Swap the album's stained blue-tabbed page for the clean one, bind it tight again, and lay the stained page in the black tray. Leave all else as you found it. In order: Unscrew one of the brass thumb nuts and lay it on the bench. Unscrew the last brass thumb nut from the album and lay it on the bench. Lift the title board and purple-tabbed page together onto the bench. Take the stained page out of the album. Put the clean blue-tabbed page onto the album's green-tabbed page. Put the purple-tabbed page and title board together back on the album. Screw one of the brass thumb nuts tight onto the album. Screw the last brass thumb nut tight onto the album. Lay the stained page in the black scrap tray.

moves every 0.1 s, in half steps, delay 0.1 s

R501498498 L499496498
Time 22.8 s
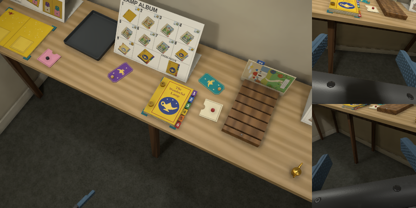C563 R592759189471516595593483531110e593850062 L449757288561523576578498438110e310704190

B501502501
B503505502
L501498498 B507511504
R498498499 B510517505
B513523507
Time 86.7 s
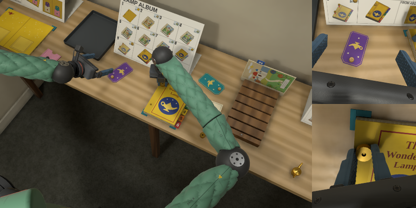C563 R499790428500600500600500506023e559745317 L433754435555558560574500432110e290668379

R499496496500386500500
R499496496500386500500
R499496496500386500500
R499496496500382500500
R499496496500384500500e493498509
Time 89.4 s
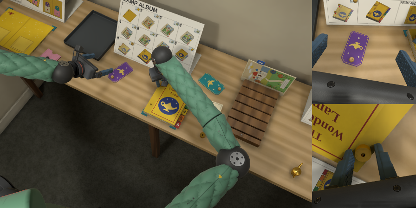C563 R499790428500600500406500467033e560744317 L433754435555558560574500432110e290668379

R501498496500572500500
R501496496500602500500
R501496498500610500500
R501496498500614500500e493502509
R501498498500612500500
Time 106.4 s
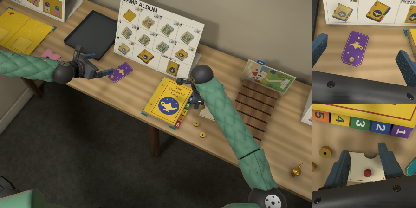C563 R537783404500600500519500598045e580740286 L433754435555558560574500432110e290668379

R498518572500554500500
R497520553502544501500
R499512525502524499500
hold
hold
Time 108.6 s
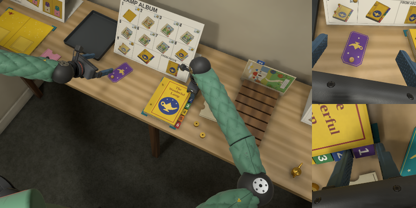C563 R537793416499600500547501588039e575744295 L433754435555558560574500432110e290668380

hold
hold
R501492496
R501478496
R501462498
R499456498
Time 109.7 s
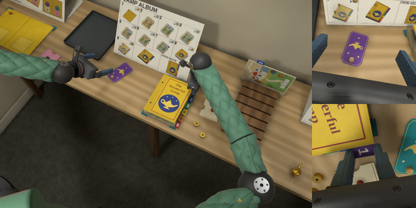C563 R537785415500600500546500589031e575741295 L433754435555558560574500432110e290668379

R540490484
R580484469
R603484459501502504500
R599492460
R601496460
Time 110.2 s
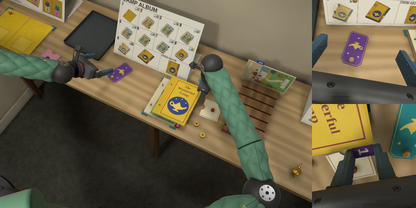C563 R552783410499600500547501588031e581741285 L433754435555558560574500432110e290668379

R598494462
R600494462499500502500
R598494462
R601496460499500502500
R596496461
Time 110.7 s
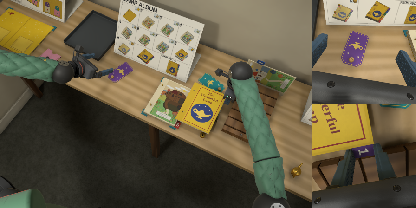C563 R578783400498600500546501589031e586742272 L433754435555558560574500432110e290668379

R596496463499500502500
R598496462
R598496462499500502500e504498485
R598496462
R596494463499500502500
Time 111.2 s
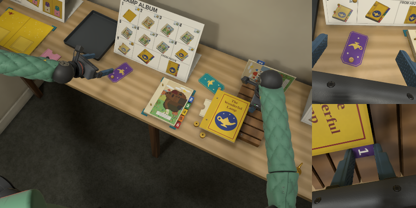C563 R604783390497600500546502589031e588741264 L433754435555558560574500432110e290668379

R594500462
R580510469499502502500
R559522475
R529526487
R510524495
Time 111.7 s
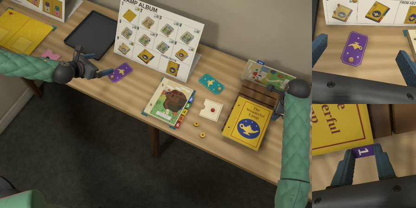C563 R624787382495600499547503588031e589743261 L434754435555558560574500432110e290668379

R498512501
R496502501
hold
hold
hold
R496498499500498500514
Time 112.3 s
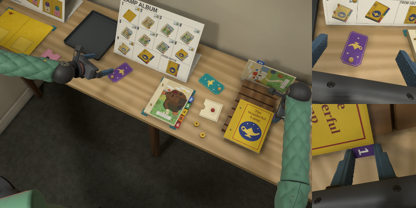C563 R625790382496600500547502588031e589744261 L434754435555558560574500432110e290668379

R496498499500500500509
hold
hold
R499494498
R501478496
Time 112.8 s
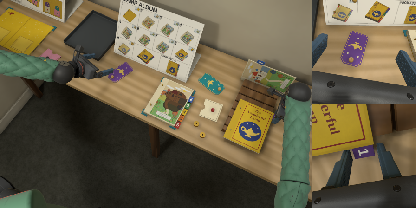C563 R625790382496600499547503588040e589744261 L434754435555558560574500432110e290668379

R501458498502500501500
R489436503512508503500
R475424507521520506500
R464436510531532509500
R458458515538540513500e511512447
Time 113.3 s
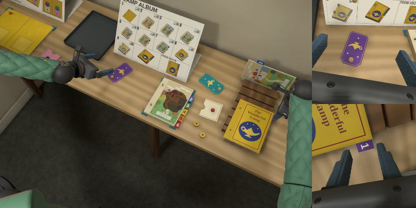C563 R621776383493599513558493581040e590741255 L433754435555558560574500432110e290668379

R456474515544544515500
R460474516544544515500
R460476518544544515500
R459472521546544515500
R462472524546544513500
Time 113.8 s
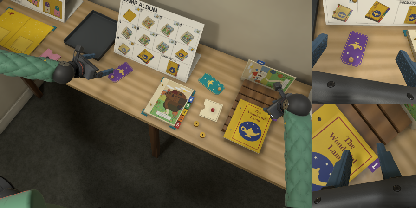C563 R611770388495585552585476547040e593746237 L434754435555558560574500432110e290668380

R465470529546544513505
R465468534546542513500
R468466539546542515503
R472464546546544513500
R475462551544544513500
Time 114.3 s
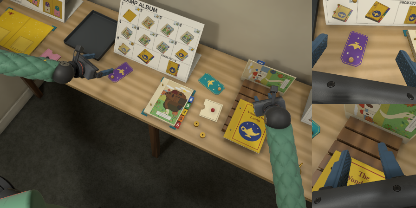C563 R603762398514558580597477500043e593751229 L433754435555558560574500432110e290668380

R476462555544544513500
R480460557544544513503
R478460556546544513500
R481462553544542513500e486558579
R487476532529526508500e488540555
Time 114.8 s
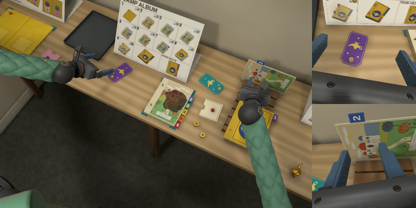C563 R598753412541528587591497458046e591762241 L434754435555558560574500432110e290668380

hold
hold
R501498496500502500500
hold
hold
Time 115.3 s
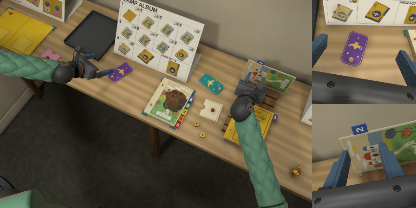C563 R598752414545524586588501453046e591764244 L433754435555558560574500432110e290668380

hold
hold
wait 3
R496496499
hold
R496494499
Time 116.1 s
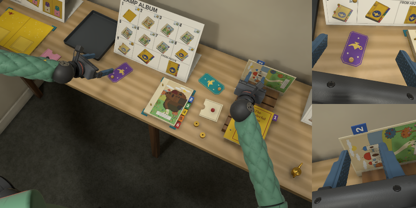C563 R598752414545524586588501453046e591764244 L433754435555558560574500432110e290668380

hold
hold
R498498499
L497496497501502498500
L493496494503506497500
L491496489504510495500e484520504
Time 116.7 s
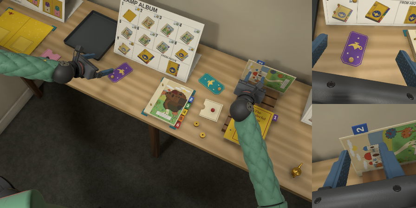C563 R598752414545524586588501453046e591764244 L433754435556557560573500432110e288669380

L486496484504512493500e472528502
L484496477507516490500e460542503
L484496470510520488500e449556502
L483494464510522486500e444560499
L482494460510522486500e445562495
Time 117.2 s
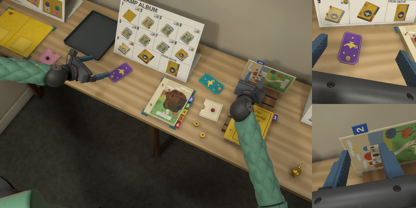C563 R598752414545524586588501453046e591764244 L430753429568549554563499422110e275681378

L483494458510520486500e447562495
L485494458510520488500
L488494461507518490500
L490496468507514491500
L494496477505510495500
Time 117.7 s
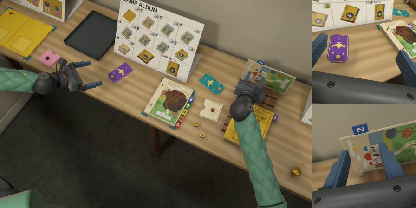C563 R598752414545524586588501453046e591764244 L426753419582537545548499412110e262696375

L497496489503506497500
hold
L499496498
hold
hold
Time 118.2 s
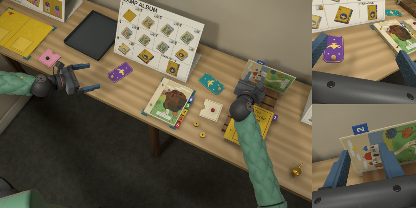C563 R598752414545524586588501453046e591764244 L426752417584534543545500411110e260698374

hold
hold
L497496497
hold
R499496498
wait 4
L496496499
L496494501e507492504
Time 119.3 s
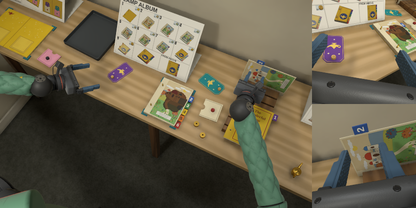C563 R598752414545524586588501453046e591764244 L426752417584534542545500411110e259698374

L496490501499498498500e507494504
L495488503499498496500e503500503
L491488504499498496500e499506502
L490486505499498496500e498506501
L488484507500498494500e496504499
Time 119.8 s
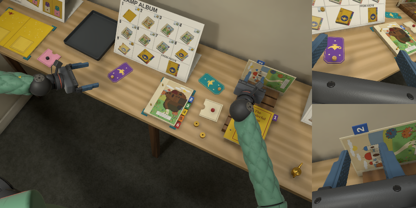C563 R598752414545524586588501453046e591764244 L424750418584532543546498411110e258698372

L487484509498498493500
L487480509498498493500
L485478510498498491500e493510496
L483478510498498491500
L482474512498498491500
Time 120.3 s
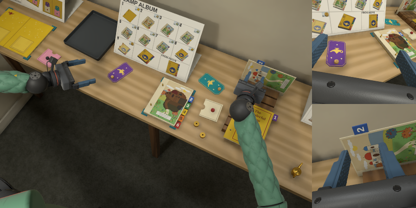C563 R598752414545524586588501453046e591764244 L421746421585527544547493412110e254701369

L482476512496498491500e489516495
L480474511497498489500e488514492
L478474510498500487500e486518492
L478472510498500487500
L476472512496498486500
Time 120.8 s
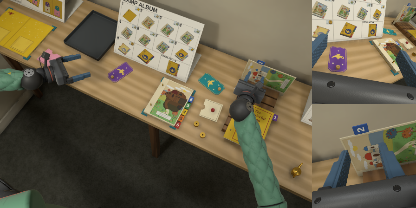C563 R598752414545524586588501453046e591764244 L416741425587520544547486413110e249706365

L476472512495498488500e486524492
L476472510496500486500e484518489
L477470508496502486500e486524492
L477472508494502486500e485534494
L474472509494502486500e485536494
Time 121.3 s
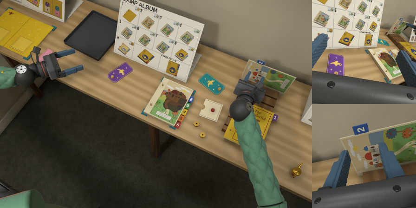C563 R598752414545524586588501453046e591764244 L411734428589512543545476414110e243713361

L474476509494502486500e485536494
L476474505494502486500
L478476504492502485500
L478476504492504485500
L478478504492506485500
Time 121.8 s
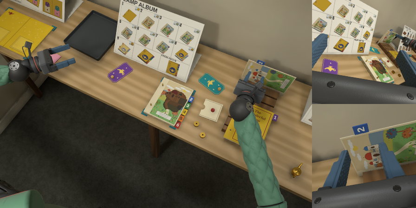C563 R597752414545524586588501453046e591764244 L405729431591503541539465415110e239723358

L479482502493506488500
L481482501491506487500
L485484500491506487500
L488486499491508489500
L490488497491510489500e503544511
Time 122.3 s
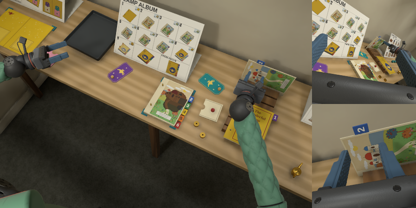C563 R597752414545524586588501453046e591764244 L402725433593495536530454416110e237734358

L493488496490510491500e504550514
L495492495490510491500
L497494495488510490500
L500492494488512490500
L504494493490512493500
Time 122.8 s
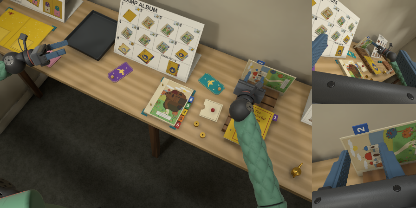C563 R597752414545524586588501453046e591764244 L402722433596490528518444419110e239746361

L510494493490512493500
L517494492489512495500e524560532
L523496492488514497500e531560538
L525496493490514497500
L529494492490514499500
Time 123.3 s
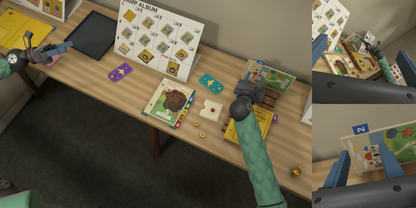C563 R597752414545524586588501453046e591764244 L407722433598489518506435424110e244758368

L532496490489514501500
L536494490489514501500e543538546
L540494491489514503500e548540549
L543494489491514504500e550532550
L545492488492514506500e550524550
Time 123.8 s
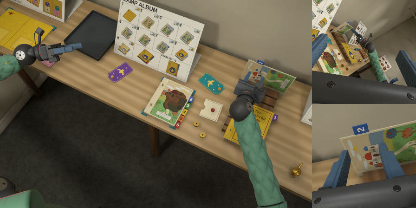C563 R597752414545524586588501453046e591764244 L416721431599491506498428431110e254765378

L550494485493514509500e554524551
L554492484497514510500
L557492483501514511500
L563492483504516514500
L570494480510516515500
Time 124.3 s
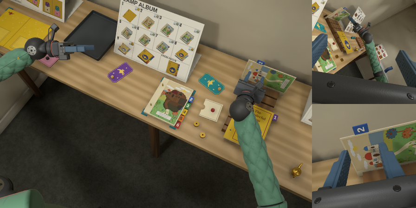C563 R597752414545524586588501453046e591764244 L430720427600499494495425434110e268768391

L575500478512518518500e591514566
L578510474513518520500e596516563
L580518475512516522500
L579524477512514522500
L582534476511514526500e600500551
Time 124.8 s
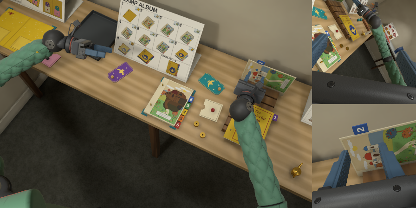C563 R598752414545524586588501453046e591763244 L450723422596518479497432427110e290768405

L584542476511512528500e605500549
L584546476510508530500e598490544
L580550475510506532500e597484540
L576550476508504531500e592482535
L574552475508502531500e593480531
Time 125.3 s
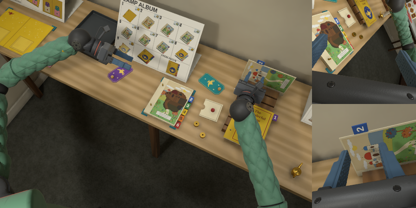C563 R598752414545524586588501453046e591764244 L472735416586543474506439421110e314764415

L571552479510498532500e594484527
L564550479512496530500
L559546482513496529500
L552540486513496527500
L550536485513494527500
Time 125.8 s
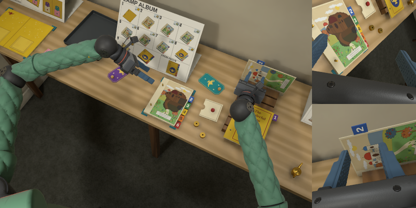C563 R598752414545524586588501453046e591764244 L489749411572567480522451416110e335758420

L548534487514492525500
L541530489514492523500e575482507
L536526491515492521500
L533522493515492519500
L531518494516492517500
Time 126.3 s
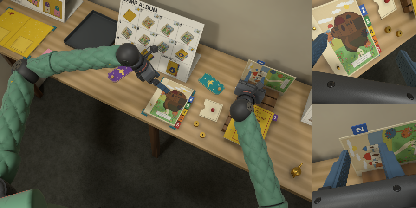C563 R598752414545524586588501453046e591763244 L501758408557582494537468413110e352750422

L527516493514492516500
L524512495515492515500
L522510496513492512500
L518506497513492512500
L516508496511492512500
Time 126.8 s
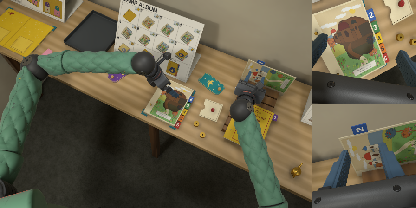C563 R598752414545524586588501453046e591763244 L509762407545589508546485413110e364743421

L513504498510494507500
L511504499510494507500
L509500498509494507500
L507498498507496504500
L507498498507498504500
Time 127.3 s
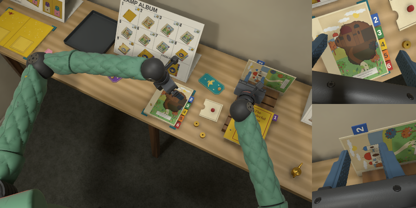C563 R598752414545524586588501453046e591763244 L512764407538591518552496415110e371739421

L504498499505498504500
L502498499503498503500
L498498499502498501500
hold
hold
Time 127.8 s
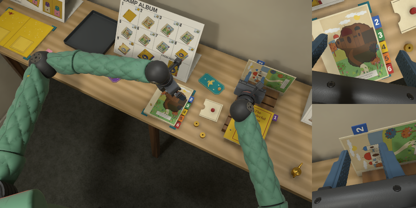C563 R598752414545524586588501453046e591763244 L514764406536591522553500415110e373737420

hold
hold
hold
L496498501
hold
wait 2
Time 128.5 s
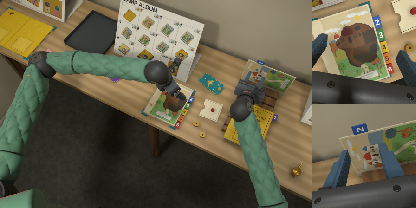C563 R598752414545524586588501453046e591763244 L513764407536591522553500415110e372738420

L510506501484466499489
L520518502467434499478
L529524502463418500500
L528522504465414500475
L527520501468412501500
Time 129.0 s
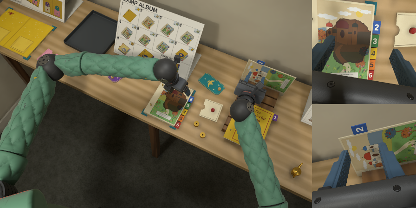C563 R598752414545524586588501453046e591763244 L519769407525595516589484456077e383742418

L524522503470412504489
L524520503474412505500
L526520503475412507489
L526522503479410509500
L526526503480408511491
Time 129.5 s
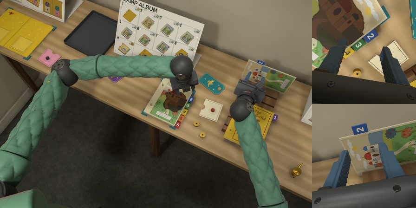C563 R598752414545524586588501453046e591763244 L526775408510599506592488537055e397746414

L525532501486412513500
L525540499488412511500
L521546498494430507500
L514544496497452503500
L505528495500476500500
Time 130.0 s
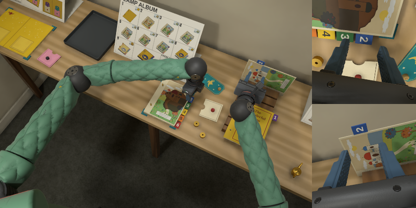C563 R598752414545524586588501453046e591763244 L533786408500600500550500587046e407751410

L499508498500492500503
hold
hold
hold
L498498499500500500495
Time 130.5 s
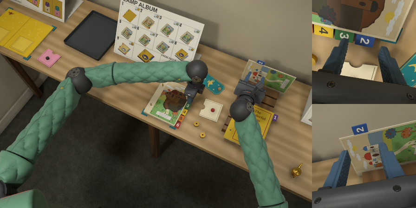C563 R598752414545524586588501453046e591763244 L533788408500600500547500588049e408752410

hold
hold
hold
R506496523 L496510499501500498495
R516496546499500498500 L496524501
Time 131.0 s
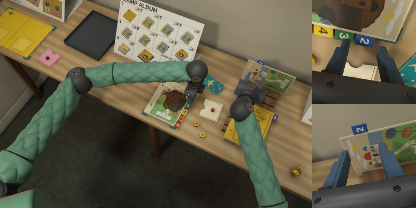C563 R599752415545524586588501453046e591763246 L533789408500600500547500588039e407753410

R518498559 L497530503
R520496554 L499522502
R518494545 L499508498
R515492535e490500543
R510494530e491496539
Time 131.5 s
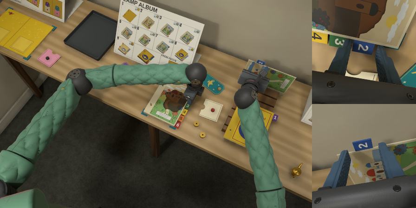C563 R604752428545525586588500453046e588764258 L533794408500600500547500588039e407755410

R510496524
R504496516
hold
hold
hold
hold
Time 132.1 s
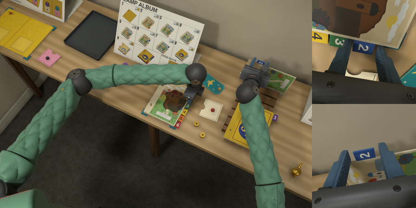C563 R606752432546524586588500453046e588763261 L533794408500600500547500588039e407755410

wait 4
R496494499500500500460 L496498499500500500461
R496494499500500500460
R498496499500500500460
R498496499500500500490 L498498499
R498488499500500500490
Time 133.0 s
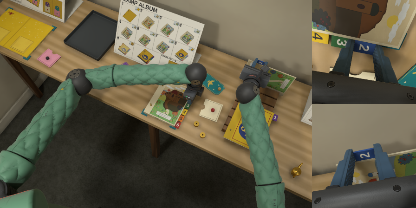C563 R606752432545525586588500453031e588763261 L533794408500600500547500588031e407755410

R496472499501500498490 L498494499501500498500
R496458499 L498484499
R496452499 L497470497
R498462499 L497460497
R498478499500500500500 L497458497
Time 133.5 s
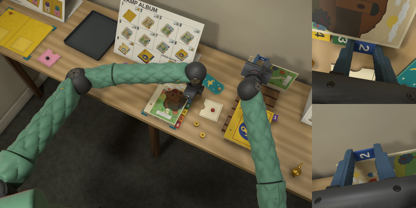C563 R606744432546524586588500453031e588760262 L532789408501600500547499588031e407753410

L498466499
hold
hold
hold
hold
R474478461497508510500e503494490 L455484512
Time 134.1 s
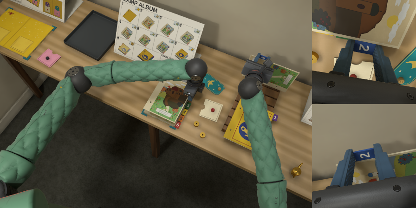C563 R606743432546525586588500453031e588759262 L533785408501600500547499588031e407751410

R450462427494516521500e507480481 L413476529
R432450412489524532500 L390476543
R424458418487528540500 L391490548499502502500
R425466429484536548500 L395498553499502502500
R424478439481540553500e487476552 L398500552
